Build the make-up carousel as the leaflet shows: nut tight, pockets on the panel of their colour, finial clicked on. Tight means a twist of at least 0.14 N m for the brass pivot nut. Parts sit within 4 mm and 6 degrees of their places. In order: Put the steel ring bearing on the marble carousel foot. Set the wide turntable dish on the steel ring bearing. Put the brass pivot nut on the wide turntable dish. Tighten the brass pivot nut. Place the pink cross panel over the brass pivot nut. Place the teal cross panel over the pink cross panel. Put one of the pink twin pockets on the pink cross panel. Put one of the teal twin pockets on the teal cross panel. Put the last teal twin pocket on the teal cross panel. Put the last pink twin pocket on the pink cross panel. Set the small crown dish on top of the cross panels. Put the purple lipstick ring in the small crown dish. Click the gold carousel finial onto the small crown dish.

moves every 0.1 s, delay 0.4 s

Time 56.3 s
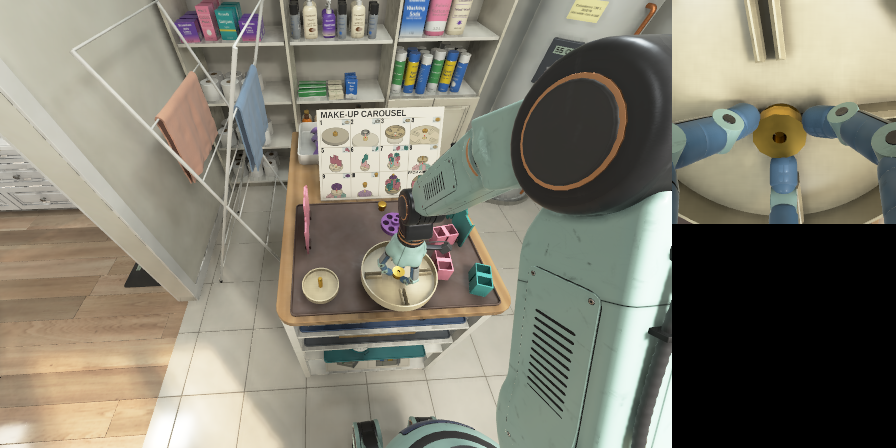C550 R541656336500600499447499415028t500475647i518510645m482510645e547523286

R500500499500555500500
R500500498500554500500
R500500498500555500500
R500500498500553500500
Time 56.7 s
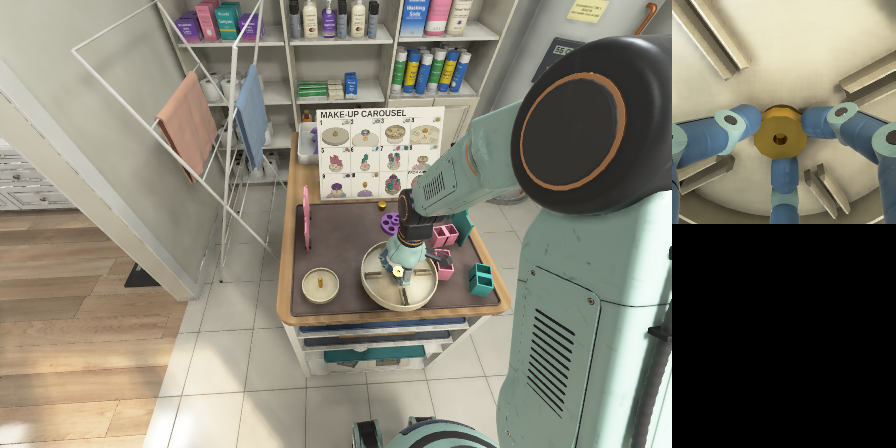C550 R541656336500600499407500464028t500476646i518510646m482511646e547523286

R500500498500554500500
R500500498500553500500
R500500498499554500500
R500500498500555501500t500505498m507493496
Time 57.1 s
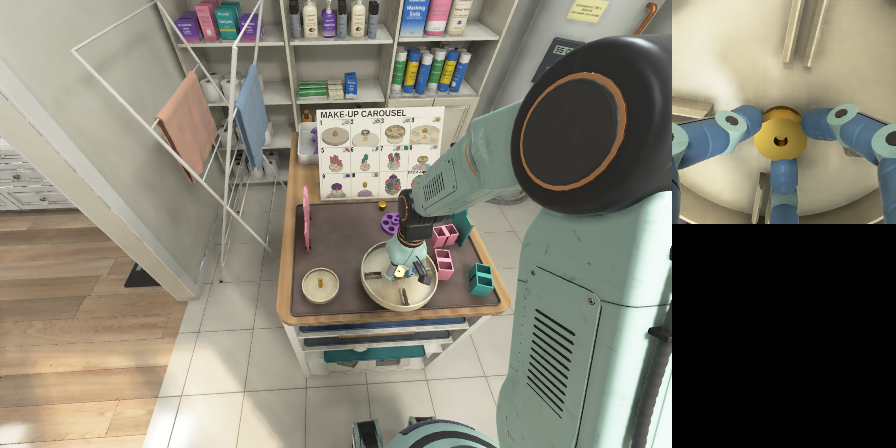C550 R541656336500600500410501544028t500477646i517511645m481512646e547523286

R500500498500555500500
R499500498500554500500
R499500498500553500500i495495497m507491496
R500500498500554500500m507492496
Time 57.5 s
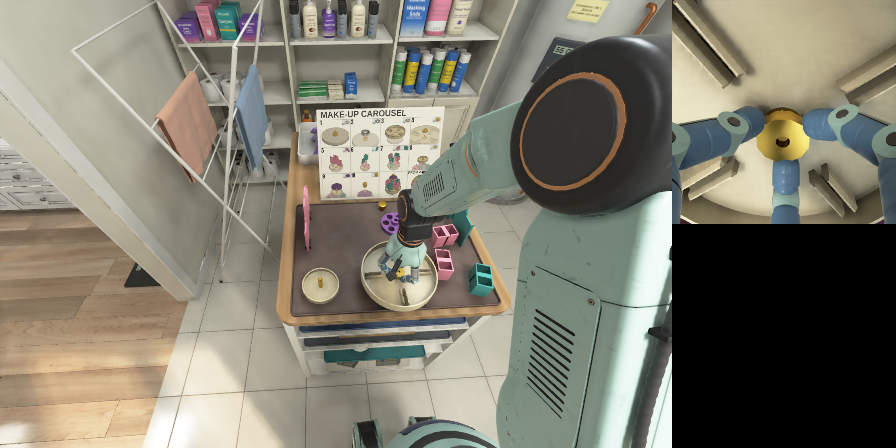C550 R541656336501600499470501595028t500478646i517511646m481513647e547523286

R499500498500554501500t500504499m508491496
R499500498500555501500i493495497
R499500498500554500500m506492497
R499500498500553500500m507492497
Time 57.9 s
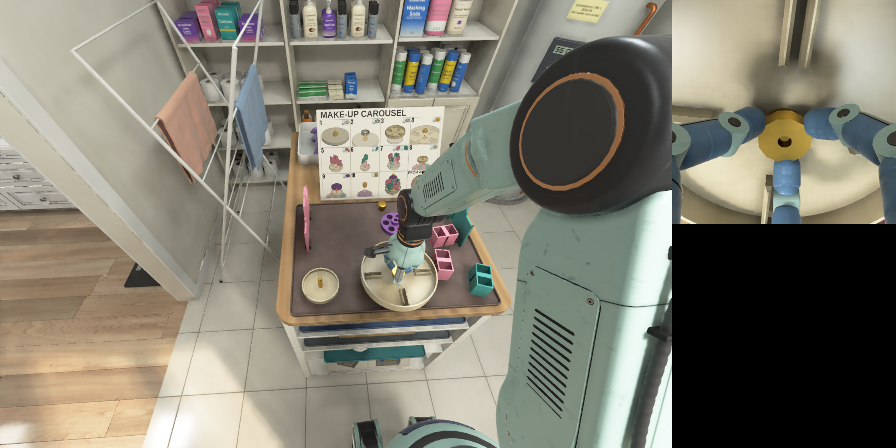C550 R541656336501600499549500587028t500479646i519512646m481513646e547523286

R499500498500553500500i492496497
R499500498500554500500
R499500499500555500500m505492496
R499500499500554500500
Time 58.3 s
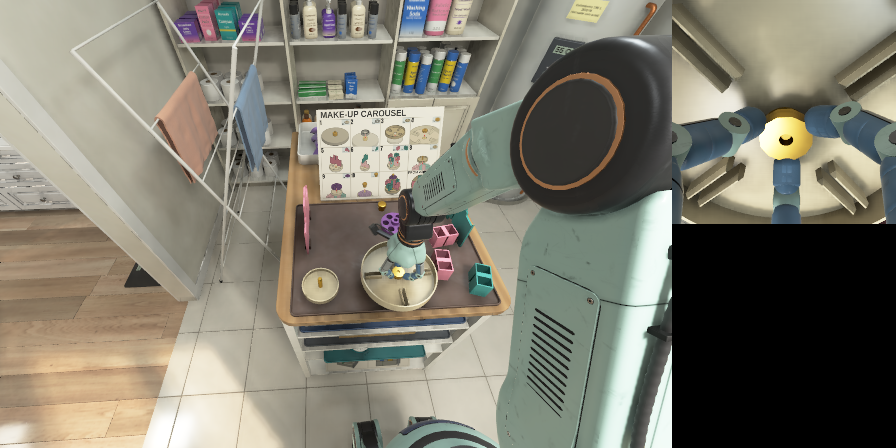C550 R541656336500600499597500523028t500479646i520511646m482512646e547523286

R499501498500553500500i490497496
R499501498500550500500
R499500499500531500500m504494498
R499500499500511500500
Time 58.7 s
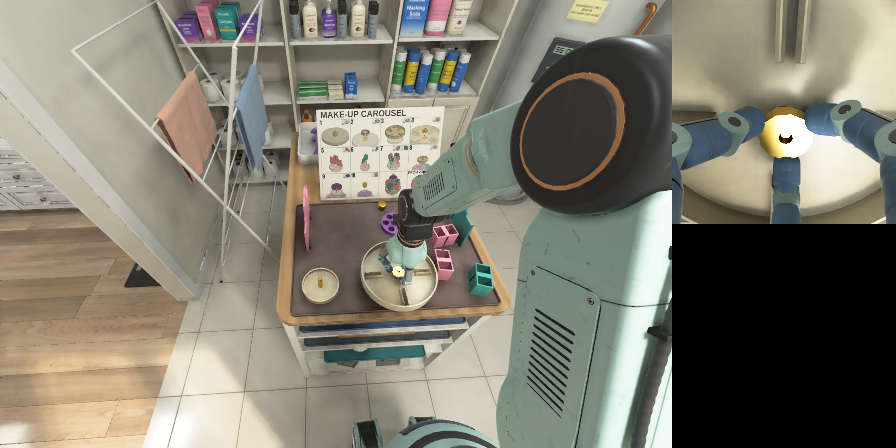C550 R541656336500600499583499444028t500478646i520511646m483511646e547523286

hold
hold
Rt500504498i492499497m504497498
Rt500501499i497500499m501499499
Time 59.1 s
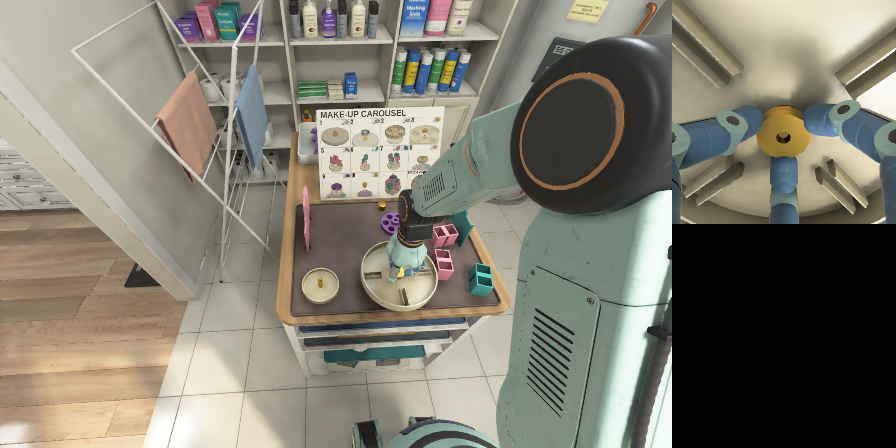C550 R541657336500600499539499408028t500477647i520510646m482510646e547523286

Rt500499500i501501500m499501500
Rt500497500i503502500m497501500
Rt500495500i504503500m495502500
Rt500494500i505504500m494503501
Rt500496500i503503501m495503501
Rt500499500
R500500500500496500500m498502500
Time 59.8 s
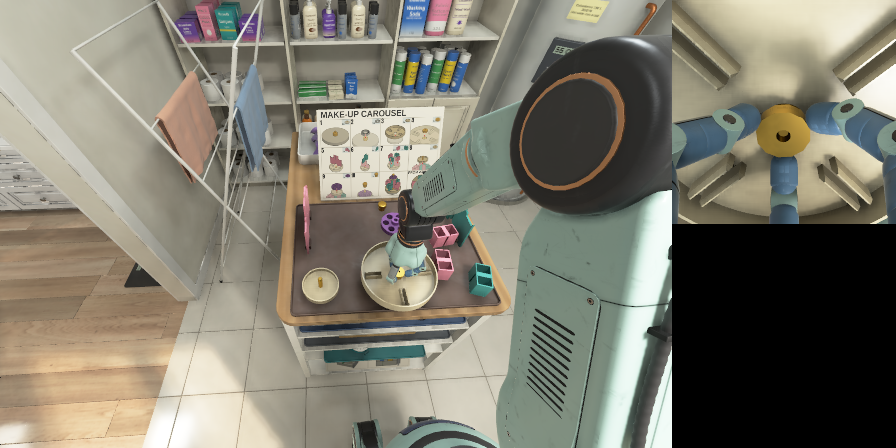C550 R541657336500600499538499408034t500474647i523512646m480511646e547523286

R500499500500476500500
R500499500500455500500
R500499500500446500500
R500500500499444500500
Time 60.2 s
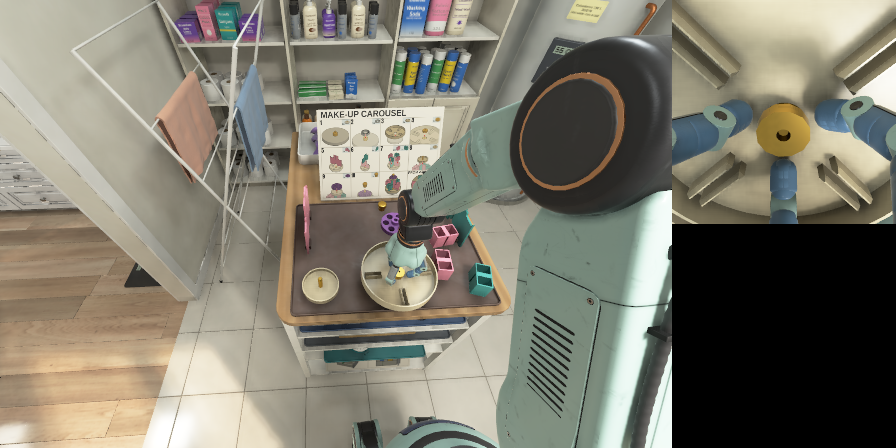C550 R541657336500600499540499409042t500470647i526515647m475514647e547523286

R500500500499445500500
R500500500500445500500
R500500500500443500500
R500500500500443500500
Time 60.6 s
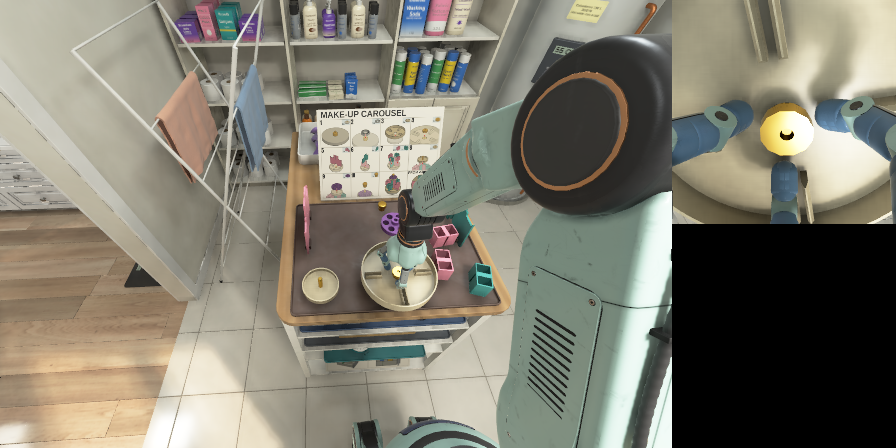C550 R541656336500600499588499452043t500470647i526515647m475515646e547523286

R500500500500444500500
R500500500499445500500
R500500500499445500500
R500500500500443500500
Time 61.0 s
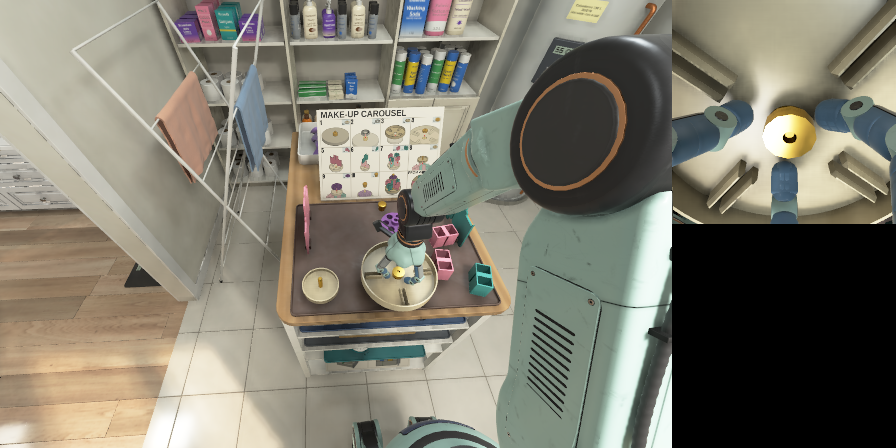C550 R541656336501600499589500545043t500470647i526515647m475515646e547523286

R500500500500443500500
R500500500499444500500
R500500500499444500500
R500500500500444500500
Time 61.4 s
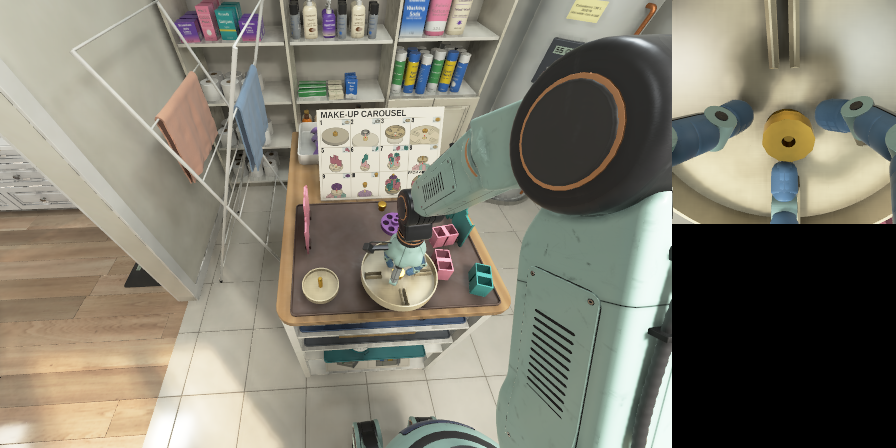C550 R541656336501600499525501597043t500470647i526515647m475515646e547523286

R500500500500443500500
R500500500500443500500
R500500500499445500500
R500500500499445500500
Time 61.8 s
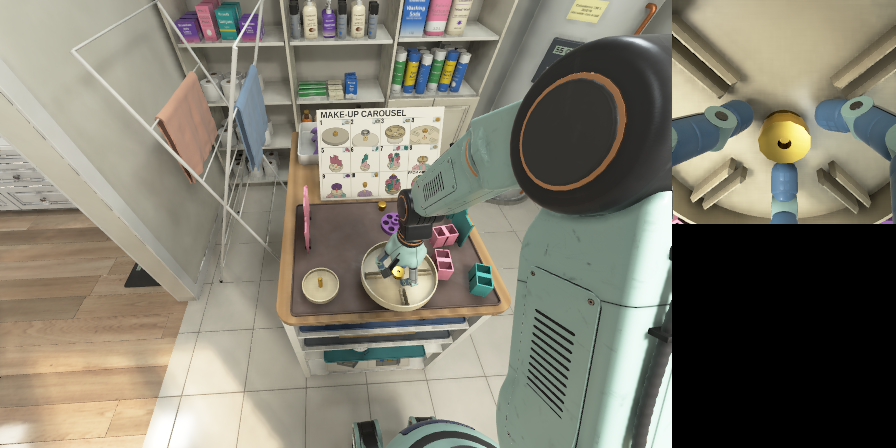C550 R541656336501600499444501583043t500470647i526515647m475515646e547523286

R500500500500444500500
R500500500500444500500
R500500500500444500500
R500500500500447500500
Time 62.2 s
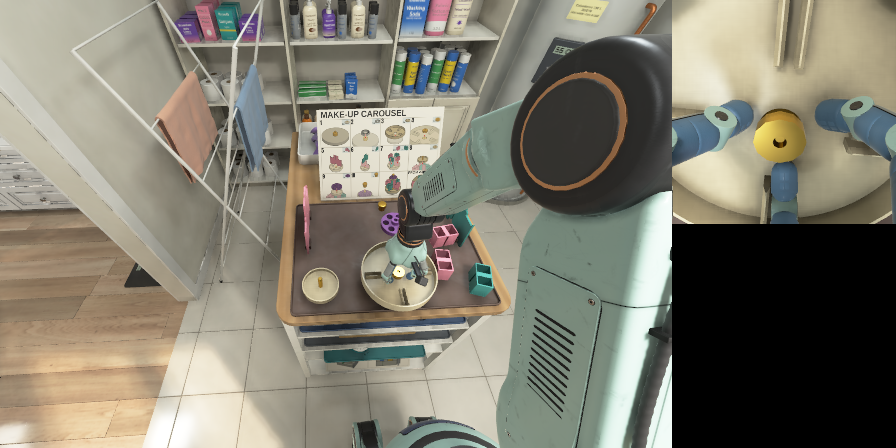C550 R541656336500600499401501511043t500470647i526515647m475515646e547523286

R500500500500457500500
R500500500500470500500t500506500i494497500m504497500
R500500500500485500500t500512500i489494500m510494500
Rt500512500i489494500
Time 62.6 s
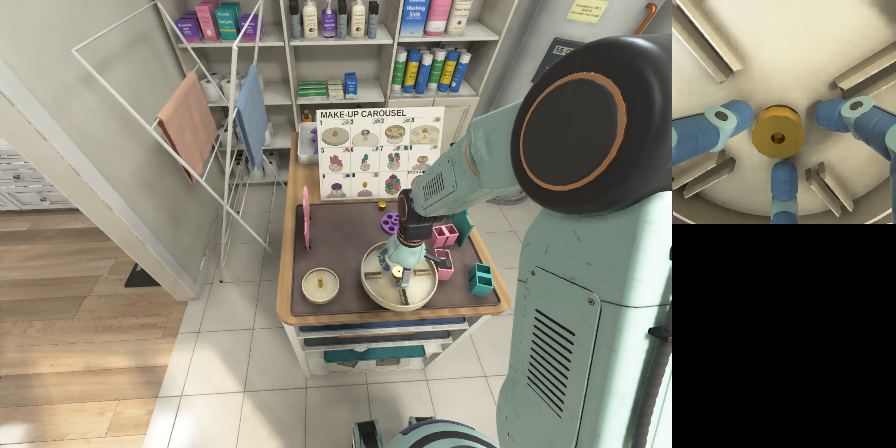C550 R541656336500600499425500433043t500470647i526515647m475515646e547523286

Rt500501499i498499499m505497500
Rt500503497i497498497m501499498
Rt500506496i494496495m504497496
R500501499500504500500t500507497i495497497m503499497
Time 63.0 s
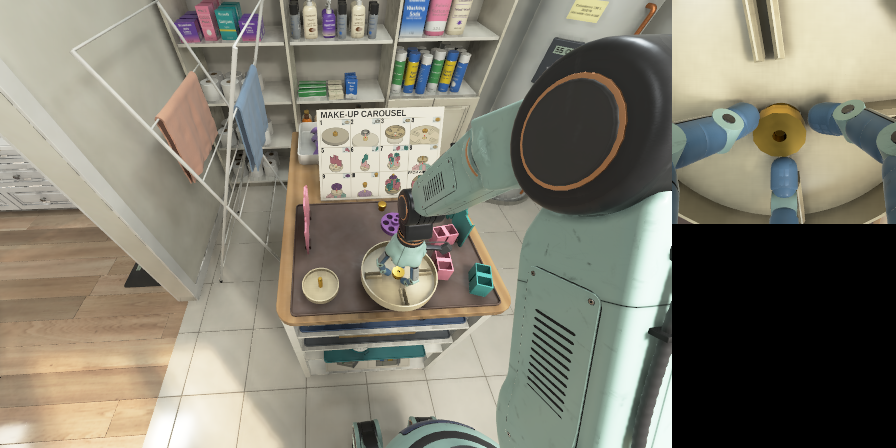C550 R541656336500600499447499415029t500476648i519511647m481511647e547523286

R500500500500523500500m503499498
R500500500500543500500t500507497i496497498
R500500499500552500500m504497498
R500500499500554500500
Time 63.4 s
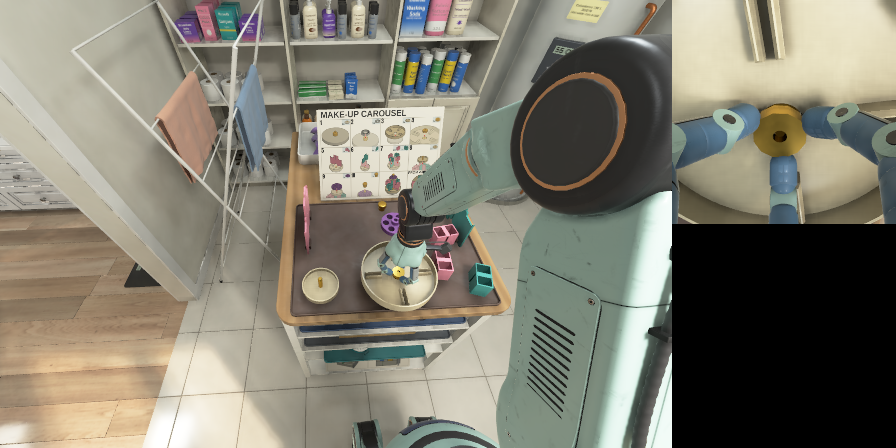C550 R541656336500600499445500417028t500475647i518510645m482510645e547523286

R500500499500553500500
R500499499500554500500
R500499499500554500500
R500500499500554500500
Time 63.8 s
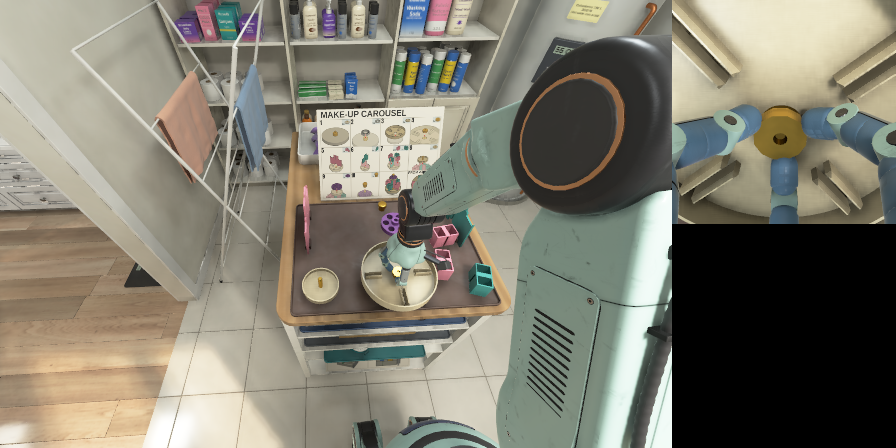C550 R541657336500600499403500474028t500476646i518511645m481511645e547523286

R500500498500553500500
R500500498500554500500
R500500498500553500500t500504499m506494497
R500500499500555500500
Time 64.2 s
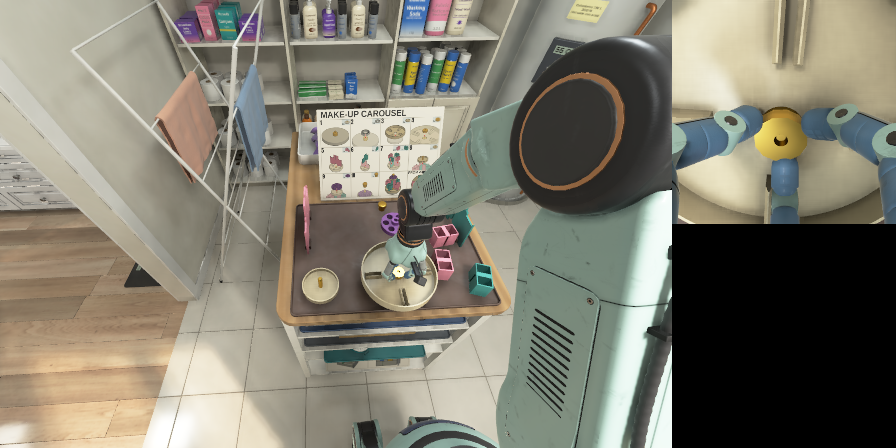C550 R541657336501600499415501553028t500477646i517511645m481512645e547523286

R500500499500554500500
R500500498500554500500m506492497
R500500498500554500500
R499500498500553500500i495496498
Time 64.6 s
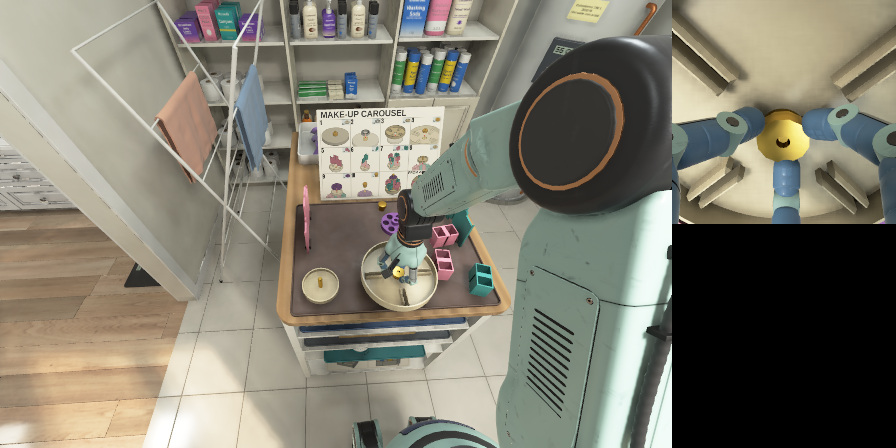C550 R541657336501600499481501598028t500478645i518511645m481513646e547523286

R499500498500555500500
R499500498500554500500i494497498
R499500498500553500500
R499500498500554500500
